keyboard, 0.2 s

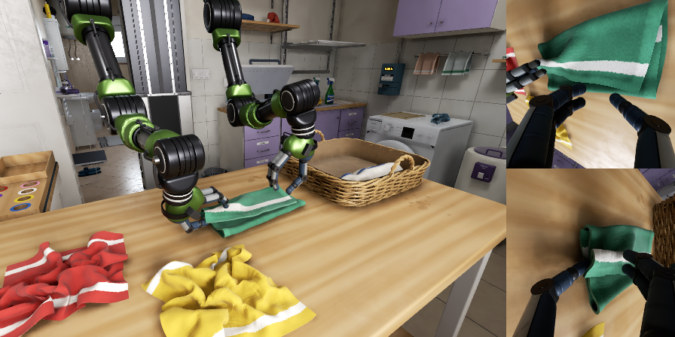R -115 358 573, 30 71 63, 65 -64 41, 49, tips 0 -12 145, 12 54 146, -12 54 146. L 73 298 644, -44 88 -18, 82 47 32, 34, tips 0 37 146, 12 -15 146, -12 -14 147. Base. Camera 1263, 0 36 93, 100 0 0

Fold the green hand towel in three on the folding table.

R> d1 r3 w1
